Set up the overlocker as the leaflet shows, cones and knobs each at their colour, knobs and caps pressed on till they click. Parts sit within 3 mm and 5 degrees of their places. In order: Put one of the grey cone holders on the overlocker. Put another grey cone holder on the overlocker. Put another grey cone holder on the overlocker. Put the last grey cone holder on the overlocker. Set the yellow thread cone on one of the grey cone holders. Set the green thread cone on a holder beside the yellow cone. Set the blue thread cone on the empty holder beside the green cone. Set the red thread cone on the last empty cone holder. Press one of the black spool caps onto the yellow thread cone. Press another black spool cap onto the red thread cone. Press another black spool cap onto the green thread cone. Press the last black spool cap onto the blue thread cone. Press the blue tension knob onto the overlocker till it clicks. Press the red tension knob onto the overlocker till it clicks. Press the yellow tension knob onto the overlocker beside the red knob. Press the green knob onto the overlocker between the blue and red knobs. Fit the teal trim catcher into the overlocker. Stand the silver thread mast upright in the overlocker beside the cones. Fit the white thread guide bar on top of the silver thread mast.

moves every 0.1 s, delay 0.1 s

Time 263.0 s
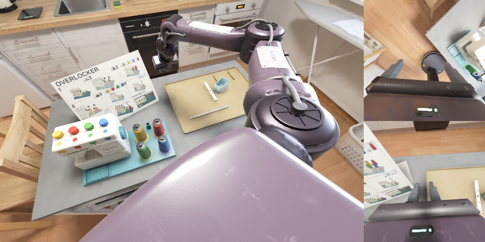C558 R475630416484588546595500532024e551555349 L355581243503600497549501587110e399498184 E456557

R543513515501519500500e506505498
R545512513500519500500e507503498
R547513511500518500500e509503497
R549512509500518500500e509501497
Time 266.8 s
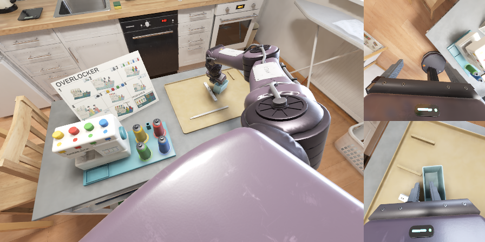C558 R556666432535586536573500431024e555568346 L355581243503600497549501587110e399498184 E456557

hold
hold
hold
hold
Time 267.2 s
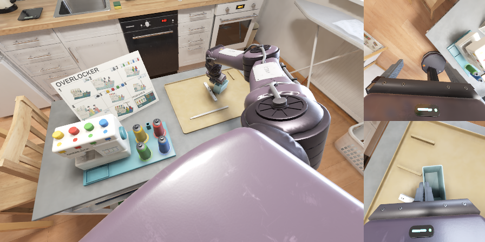C558 R556666432535586536573500431002e555568346 L355581243503600497549501587110e399498184 E456557

hold
R501487499
R501473499
R500459498
R500451498
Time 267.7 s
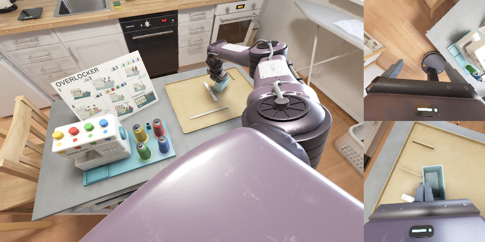C558 R556658432535586536573500431002e559565345 L355581243503600497549501587110e399498184 E456557

R499446498
R496445497500499500500
R490447495500496500500
R482451492500493500500
